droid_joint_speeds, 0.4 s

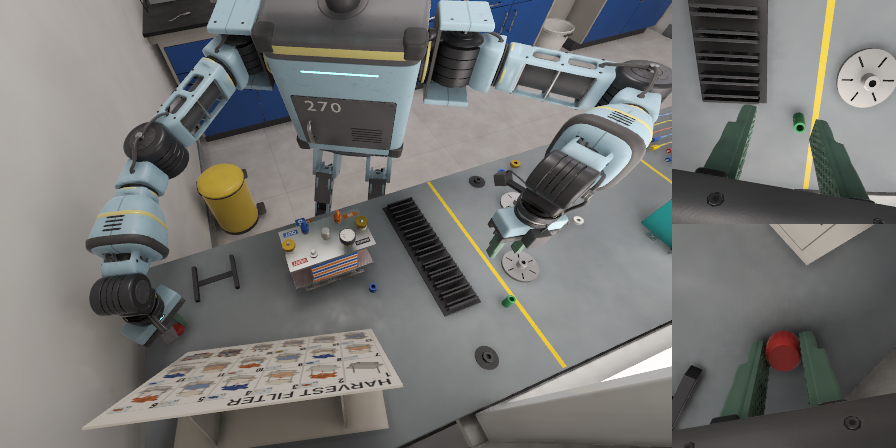R joints 95 25 -84 42 80 -79 -57, 648 -310 15, 0 -1 -100, 96 -27 0, 26. L joints 113 77 -91 118 90 -90 -119, 406 390 163, 0 0 -100, -34 94 0, 44. Torso joints 451. Base. Camera 783 121 726, -56 -13 -82, -18 98 -4

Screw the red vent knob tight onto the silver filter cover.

[0.12, 0.10, -0.02, 0.25, 0.04, -0.13, 0.03, 0.99, 0.00, 0.00, 0.00, 0.00, 0.00, 0.00, 0.00, 0.60, -0.001, 0.000, 0.000, 0.000]
